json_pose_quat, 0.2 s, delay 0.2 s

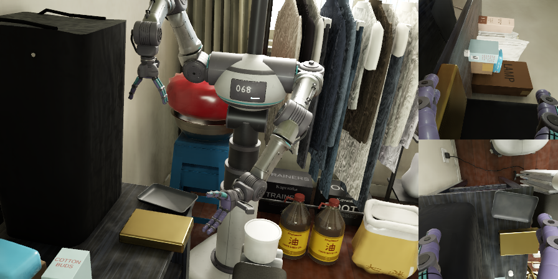R 312 -257 268, 0 0 -100, 0 100 0, 83, tips 0 -50 96, 8 49 97, -8 49 97. L 528 -35 76, 86 -51 -1, 1 -1 100, 83, tips 0 50 96, 8 -49 97, -8 -49 97. Camera 1266 78 581, -91 -15 -39, -19 98 6
{"right": {"position": [0.312, -0.257, 0.268], "rotation": [0.000, 0.000, -1.000, 0.000], "gripper": 0.083, "thumb": [0.000, -0.050, 0.096], "index": [0.008, 0.049, 0.097], "middle": [-0.008, 0.049, 0.097]}, "left": {"position": [0.528, -0.035, 0.076], "rotation": [0.612, 0.618, 0.350, 0.348], "gripper": 0.083, "thumb": [0.000, 0.050, 0.096], "index": [0.008, -0.049, 0.097], "middle": [-0.008, -0.049, 0.097]}}

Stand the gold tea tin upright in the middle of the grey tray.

{"right": {"position": [0.312, -0.257, 0.226]}, "left": {"position": [0.528, -0.035, 0.035]}}
